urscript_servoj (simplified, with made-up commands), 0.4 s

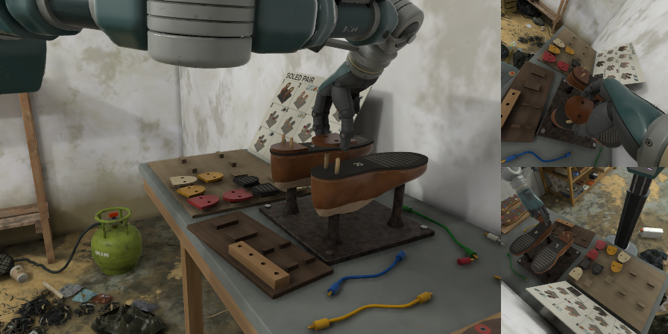R joints 79 67 -80 84 120 -73 -68, 530 -294 1036, 0 1 -100, 19 98 1, 59, tips 14 10 125, 24 82 126, 7 84 126, -10 41 59, -22 41 53. Torso joints 766. Base. Camera 51 -860 1226, 46 83 -32, 87 -49 0
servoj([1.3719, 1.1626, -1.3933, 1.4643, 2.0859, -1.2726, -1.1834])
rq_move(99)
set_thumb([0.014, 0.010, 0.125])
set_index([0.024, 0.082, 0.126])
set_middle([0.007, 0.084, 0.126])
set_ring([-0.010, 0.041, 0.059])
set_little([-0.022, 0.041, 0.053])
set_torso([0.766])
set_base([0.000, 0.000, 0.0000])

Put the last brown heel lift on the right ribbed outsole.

servoj([1.3422, 1.1661, -1.3944, 1.4508, 2.0849, -1.2593, -1.2145])
rq_move(139)
set_thumb([0.015, 0.016, 0.124])
set_index([0.023, 0.079, 0.126])
set_middle([0.007, 0.081, 0.125])
set_ring([-0.010, 0.041, 0.058])
set_little([-0.021, 0.041, 0.053])
set_base([0.000, 0.000, -0.0001])
